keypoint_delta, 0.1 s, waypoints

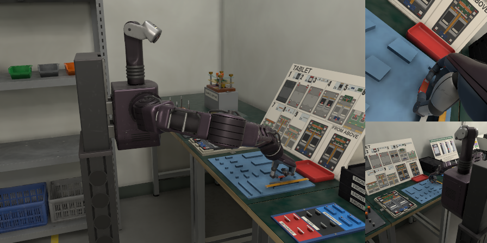R 334 554 1151, -3 99 10, 95 0 31, 15, tips 14 19 91, 14 57 92, 5 37 63, -8 34 55, -18 33 50. Base. Camera 565, -1 28 96, 100 2 0

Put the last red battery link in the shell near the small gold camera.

R500500500504499501495499498t500500499i500499499m500500497r500500498l500500498 B500500500
